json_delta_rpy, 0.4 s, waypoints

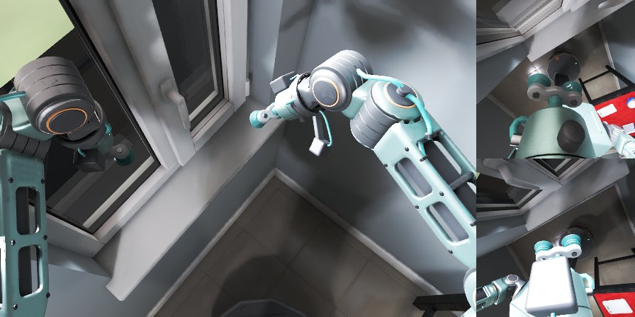R 572 -5 1443, 21 47 -86, 48 -81 -33, 40. L 486 261 1505, 0 0 -100, 0 -100 0, 40. Camera 246 71 2071, 36 -2 -93, -8 -100 -1

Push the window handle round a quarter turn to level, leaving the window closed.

{"right": {"position": {"x": 0.6, "y": 81.4, "z": -27.1}, "rotation": {"roll": 1.0, "pitch": -25.8, "yaw": 11.1}}, "left": {"position": {"x": -0.2, "y": 0.2, "z": 0.0}}}
